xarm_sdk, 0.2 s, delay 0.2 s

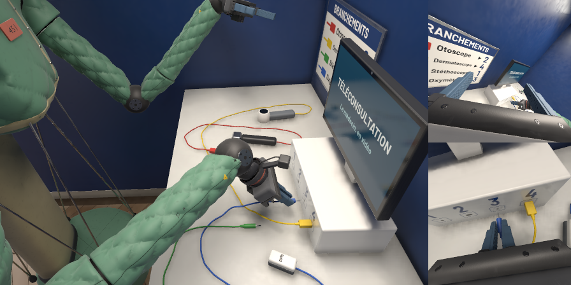R 753 -464 55, 65 -17 -75, -25 -97 0, 10. L 862 24 380, 49 -87 -7, -81 -48 33, 110. Camera 483 -871 635, 16 76 -63, 97 -25 -6
right.set_servo_cartesian([752.8, -463.9, 54.6, 179.8, -41.8, -14.1])
right.set_gripper_position(79)
left.set_servo_cartesian([862.5, 23.6, 379.9, 102.4, -70.2, 17.6])
left.set_gripper_position(850)

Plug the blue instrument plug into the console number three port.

right.set_servo_cartesian([761.6, -466.7, 55.5, 179.9, -41.8, -13.6])
right.set_gripper_position(0)
left.set_servo_cartesian([862.9, 23.7, 379.5, 102.3, -70.2, 17.7])
